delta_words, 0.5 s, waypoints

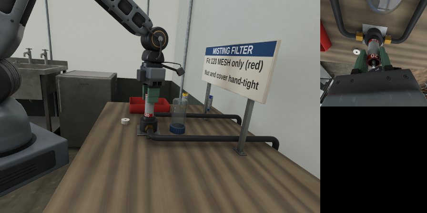R -23 140 589, 0 100 0, 43 0 -90, 31. Base. Camera 264, 2 28 96, 100 -8 0

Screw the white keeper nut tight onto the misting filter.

R right 0 tipaway 0 open 17 B500500500
